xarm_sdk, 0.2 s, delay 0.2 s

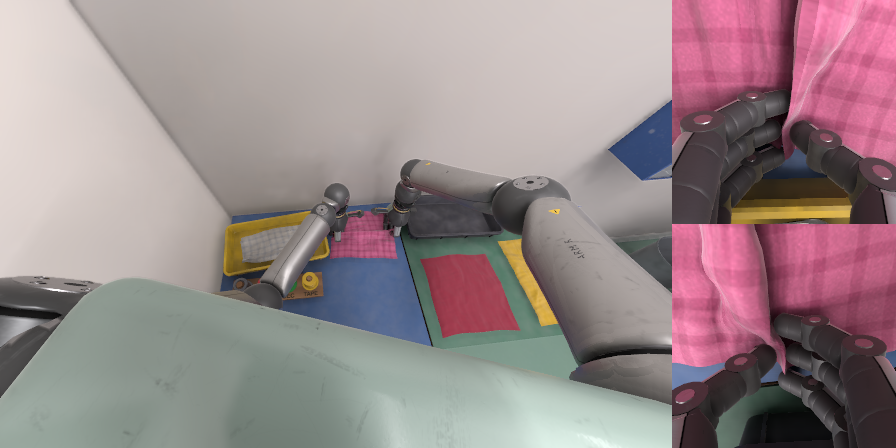R 601 -102 17, 0 1 -100, 97 25 1, 6, tips 0 -15 144, 23 3 146, 0 9 146, -23 1 145. L 535 104 17, 1 0 -100, -95 -30 -1, 5, tips 0 13 143, 23 -3 145, 0 -10 145, -23 -4 146. Base. Camera 122 15 777, 51 11 -85, 22 -98 0
right.set_servo_cartesian([601.1, -101.8, 17.3, 179.7, -0.3, 104.7])
right.set_gripper_position(37)
right.move_thumb(0.0, -14.5, 143.5)
right.move_index(23.0, 2.9, 145.5)
right.move_middle(0.0, 8.7, 145.7)
right.move_ring(-23.0, 1.4, 145.4)
left.set_servo_cartesian([535.1, 104.3, 16.9, -179.5, 0.0, -72.5])
left.set_gripper_position(36)
left.move_thumb(0.0, 13.3, 143.0)
left.move_index(23.0, -3.2, 145.4)
left.move_middle(0.0, -9.7, 145.2)
left.move_ring(-23.0, -4.0, 145.6)
base.move(0.0, 0.0, 0.0)

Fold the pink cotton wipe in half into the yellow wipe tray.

right.set_servo_cartesian([599.4, -101.4, 20.1, 179.9, -0.3, 104.7])
right.set_gripper_position(288)
right.move_thumb(0.0, -35.4, 145.1)
right.move_index(23.0, 26.5, 147.0)
right.move_middle(0.0, 31.1, 146.9)
right.move_ring(-23.0, 32.0, 146.7)
left.set_servo_cartesian([534.7, 104.4, 15.0, -179.6, 0.0, -72.4])
left.set_gripper_position(69)
left.move_thumb(0.0, 17.4, 145.0)
left.move_index(23.0, -5.2, 146.3)
left.move_middle(0.0, -10.3, 145.8)
left.move_ring(-23.0, -4.4, 145.8)
base.move(0.0, -0.1, 0.0)
